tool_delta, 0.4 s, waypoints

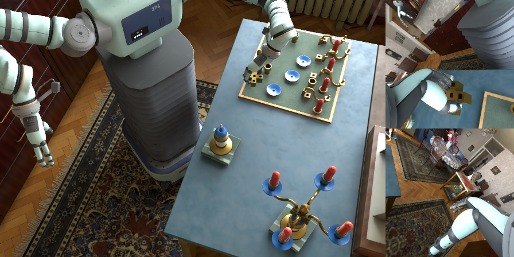R -437 865 452, 0 100 0, 18 0 -98, 81, tips 13 -10 103, 18 89 104, 3 90 105. L 154 1095 833, 0 100 1, 82 -1 58, 30, tips 13 -17 105, 20 -60 105, 6 -59 105. Base. Camera 1258, -5 87 50, 100 6 0

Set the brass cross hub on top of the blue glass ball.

R499500500500500500500 L443367460500499522485t501488498i500506499m500505498 B500500500
